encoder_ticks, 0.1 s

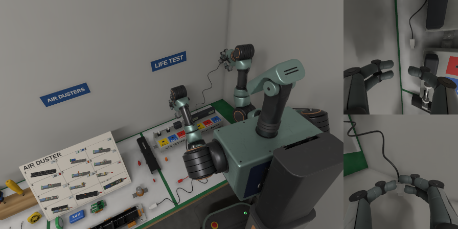R joints 59 -18 108 -21 -111 -11, 646 -166 1175, 82 -3 -57, 57 8 82, 7, tips 0 -15 130, 12 4 131, -12 13 130. L joints 38 -15 102 -19 -113 -3, 620 178 932, 45 6 -89, -89 -2 -45, 27, tips 0 23 130, 12 -21 131, -12 -21 131. Torso joints 594. Base. Camera -309 385 1731, 74 -15 -65, -29 -95 -12
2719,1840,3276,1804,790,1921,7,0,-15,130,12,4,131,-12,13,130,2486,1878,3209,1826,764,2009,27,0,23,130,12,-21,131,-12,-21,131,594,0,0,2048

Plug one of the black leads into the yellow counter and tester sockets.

2719,1840,3276,1804,790,1921,0,0,-4,124,12,-6,125,-12,4,126,2486,1878,3208,1826,764,2009,26,0,22,129,12,-21,131,-12,-21,131,594,0,0,2048
